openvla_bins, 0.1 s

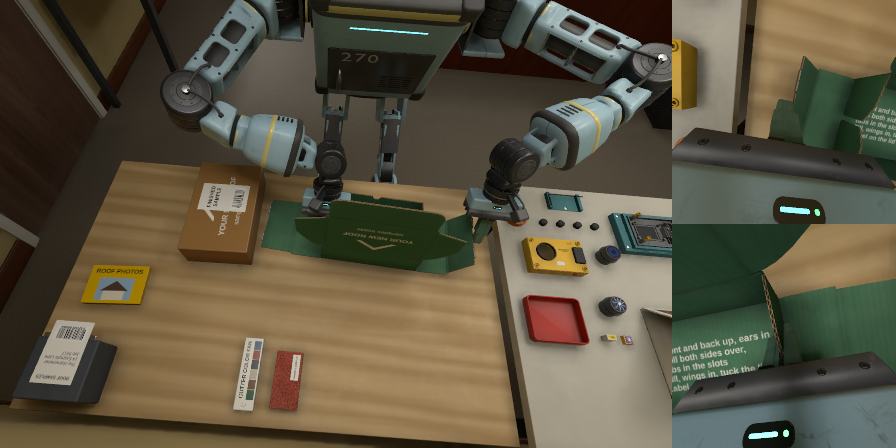R -31 32 876, -9 84 53, -99 -11 1, 2. L 339 32 830, -9 77 64, -99 -13 2, 0. Base. Camera 805, 5 -47 -88

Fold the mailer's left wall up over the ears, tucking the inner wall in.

128 128 128 128 128 128 0 119 123 122 120 126 129 1 128 128 128
